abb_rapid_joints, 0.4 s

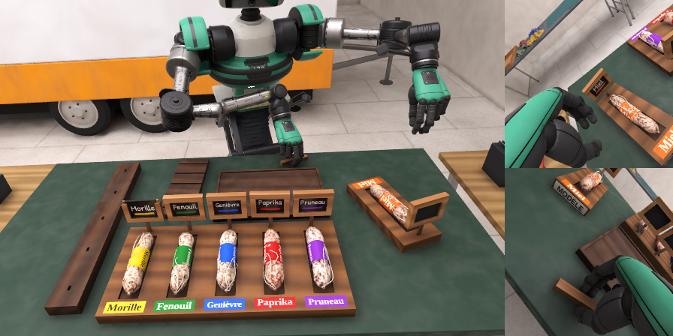R joints 76 23 -96 124 27 -95 95, 372 40 835, 2 -2 -100, 100 9 2, 20, tips 15 29 124, 23 64 126, 6 65 125, -10 40 66, -21 39 59. L joints 98 55 -75 84 80 -69 15, 630 268 1049, 1 0 -100, -96 27 -1, 23, tips 15 -28 124, 24 -66 125, 6 -66 125, -10 -40 66, -22 -39 60. Torso joints 233. Base. Camera 1283 -312 1485, -80 18 -57, 26 96 -5
T_ROB_R: MoveAbsJ [75.5,22.9,-95.5,123.9,27.3,-95.1,94.9], vmax, fine, tool0;
T_ROB_R: g_MoveTo 20.3;
T_ROB_R: Set_thumb [14.7,29.2,124.3];
T_ROB_R: Set_index [23.5,64.5,125.6];
T_ROB_R: Set_middle [6.1,64.6,125.5];
T_ROB_R: Set_ring [-9.7,40.2,66.1];
T_ROB_R: Set_little [-21.4,39.0,59.5];
T_ROB_L: MoveAbsJ [98.1,54.5,-75.2,84.3,79.5,-68.6,14.8], vmax, fine, tool0;
T_ROB_L: g_MoveTo 23.4;
T_ROB_L: Set_thumb [14.7,-27.8,124.0];
T_ROB_L: Set_index [23.7,-66.2,125.2];
T_ROB_L: Set_middle [6.1,-66.0,125.2];
T_ROB_L: Set_ring [-9.8,-40.4,66.1];
T_ROB_L: Set_little [-21.6,-39.2,59.6];
Set_torso [233.5];
Set_base [0.0,0.0,0.0];

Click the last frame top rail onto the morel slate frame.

T_ROB_R: MoveAbsJ [75.5,22.9,-95.6,123.7,27.3,-95.0,94.9], vmax, fine, tool0;
T_ROB_R: g_MoveTo 0.0;
T_ROB_R: Set_thumb [14.6,38.1,124.6];
T_ROB_R: Set_index [23.5,54.3,125.8];
T_ROB_R: Set_middle [6.1,55.6,125.5];
T_ROB_R: Set_ring [-9.7,40.2,66.2];
T_ROB_R: Set_little [-21.3,39.0,59.6];
T_ROB_L: MoveAbsJ [98.1,54.4,-75.3,84.1,79.6,-68.6,14.7], vmax, fine, tool0;
T_ROB_L: g_MoveTo 23.3;
T_ROB_L: Set_thumb [15.2,-28.0,124.0];
T_ROB_L: Set_index [23.6,-66.3,125.2];
T_ROB_L: Set_middle [5.4,-65.3,125.1];
T_ROB_L: Set_ring [-9.8,-40.4,66.2];
T_ROB_L: Set_little [-21.4,-39.2,59.6];
Set_base [0.0,-0.1,0.0];
